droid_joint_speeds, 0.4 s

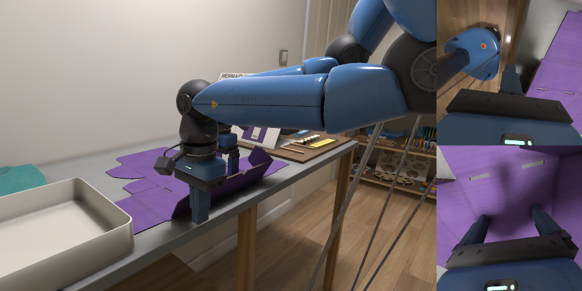R joints -35 20 59 0 -79 -54, 457 51 15, 0 0 -100, -100 1 0, 94. L joints 11 -19 106 0 -86 -102, 304 259 30, 0 0 -100, 100 -1 0, 0. Torso joints 820. Base. Camera -54 569 311, 68 -68 -28, -71 -71 0

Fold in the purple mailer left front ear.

[0.00, 0.00, 0.00, 0.00, 0.00, 0.00, 0.00, 0.00, 0.02, -0.04, 0.00, 0.03, 0.00, 1.00, 0.000, 0.000, 0.000, 0.000]
